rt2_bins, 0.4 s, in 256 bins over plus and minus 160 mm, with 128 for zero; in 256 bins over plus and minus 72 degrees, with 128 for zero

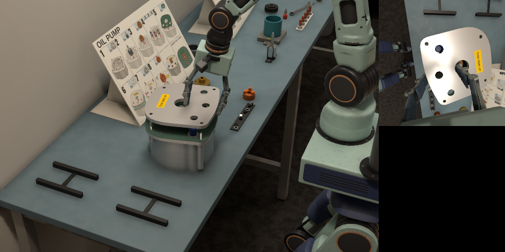R 421 19 180, 19 4 -98, 96 20 19, 82. Base. Camera -125 1283 1101, 34 -73 -59, -91 -42 -1

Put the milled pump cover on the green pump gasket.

0 128 128 122 128 128 128 123 128 128 128
